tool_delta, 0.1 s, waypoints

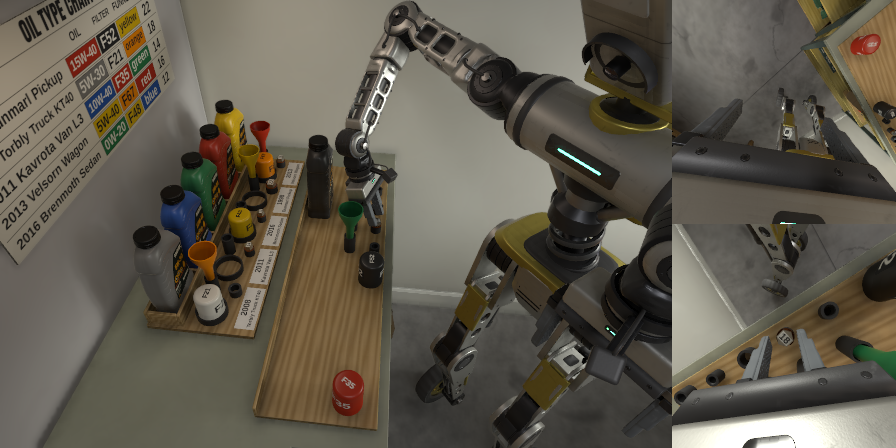R 102 752 813, 31 94 -14, -43 0 -90, 36. L 277 458 232, 0 100 0, -50 0 86, 110. Base. Camera 812, 0 69 72, 100 0 0

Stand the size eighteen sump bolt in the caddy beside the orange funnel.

R502499501483495549500 L500500500 B500500500
